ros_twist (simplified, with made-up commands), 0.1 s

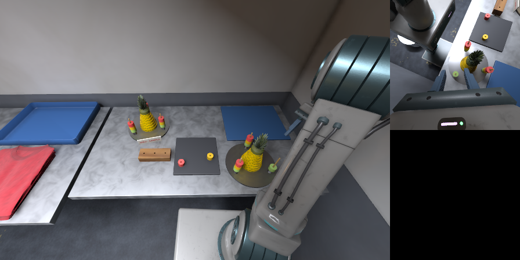R 377 -199 266, -25 43 -87, 86 50 0, 43. Base. Camera 2 153 715, 67 3 -75, 4 -100 0

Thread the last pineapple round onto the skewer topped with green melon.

twist: {linear: {x: 0.033, y: 0.180, z: 0.085}, angular: {x: 0.00, y: 0.00, z: 0.00}}
gripper: {position: 0.043}
cmd_vel: {linear: {x: 0.000, y: 0.000}, angular: {z: 0.00}}
